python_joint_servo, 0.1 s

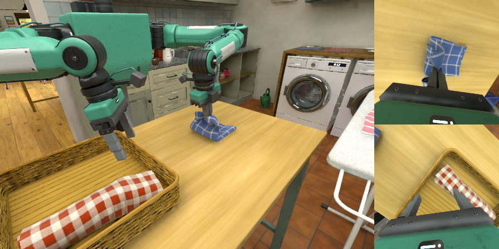R joints 89 52 -89 106 -91 79 4, 594 -229 135, 12 17 -98, 77 -64 -1, 85. L joints 89 29 -98 102 85 -91 74, 557 111 78, 0 17 -99, 0 99 17, 2. Torso joints 583. Base. Camera 985 -371 380, -67 59 -46, 67 74 -3
right.servo_j([1.549, 0.903, -1.545, 1.854, -1.586, 1.376, 0.076])
right.gripper.move(0.085)
left.servo_j([1.559, 0.498, -1.705, 1.780, 1.482, -1.594, 1.290])
left.gripper.move(0.002)
torso.move(0.583)
base.move(0.000, 0.000, 0.000)

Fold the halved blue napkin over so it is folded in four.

right.servo_j([1.561, 0.795, -1.558, 1.882, -1.620, 1.433, 0.461])
left.servo_j([1.555, 0.516, -1.746, 1.786, 1.443, -1.629, 1.282])
left.gripper.move(0.000)
